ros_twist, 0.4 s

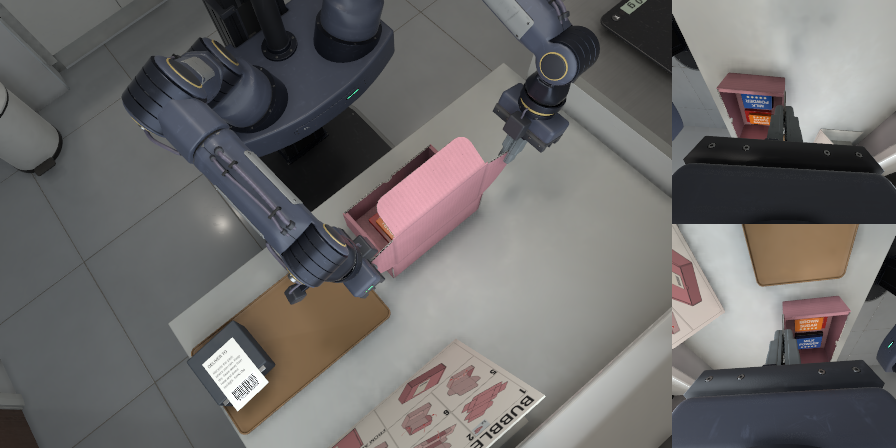R 580 -202 188, 0 31 -95, -100 1 0, 2. L 579 128 186, 0 -31 -95, 100 1 0, 2. Base. Camera 821 -306 1051, -37 12 -92, 61 78 -14

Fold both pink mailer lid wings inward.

right_twist: {linear: {x: -0.077, y: 0.018, z: -0.005}, angular: {x: 0.00, y: -0.01, z: -1.13}}
right_gripper: {position: 0.000}
left_twist: {linear: {x: -0.081, y: -0.019, z: -0.004}, angular: {x: 0.00, y: 0.01, z: 1.14}}
left_gripper: {position: 0.000}
cmd_vel: {linear: {x: 0.000, y: 0.000}, angular: {z: 0.000}}
